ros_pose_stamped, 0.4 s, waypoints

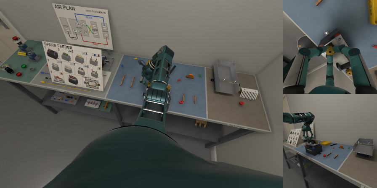R 573 -138 1008, 1 0 -100, 3 -100 0, 20, tips 0 -19 151, 16 9 151, -15 8 151. Base. Camera 98 -12 1688, 51 -8 -86, -16 -99 0
pose: {position: {x: 0.5733, y: -0.1375, z: 1.0081}, orientation: {x: 1.000, y: 0.014, z: 0.003, w: 0.000}}
gripper: {position: 0.0196}
thumb: {thumb_x: 0.0000, thumb_y: -0.0187, thumb_z: 0.1511}
index: {index_x: 0.0163, index_y: 0.0094, index_z: 0.1508}
middle: {middle_x: -0.0145, middle_y: 0.0084, middle_z: 0.1505}
base: {forward: 0.0000, left: 0.0000, turn_left: 0.000}

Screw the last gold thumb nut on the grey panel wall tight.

pose: {position: {x: 0.5728, y: -0.1363, z: 1.0072}, orientation: {x: 0.945, y: -0.326, z: 0.001, w: 0.003}}
gripper: {position: 0.0049}
thumb: {thumb_x: 0.0000, thumb_y: -0.0111, thumb_z: 0.1480}
index: {index_x: 0.0060, index_y: 0.0040, index_z: 0.1463}
middle: {middle_x: -0.0046, middle_y: 0.0030, middle_z: 0.1458}
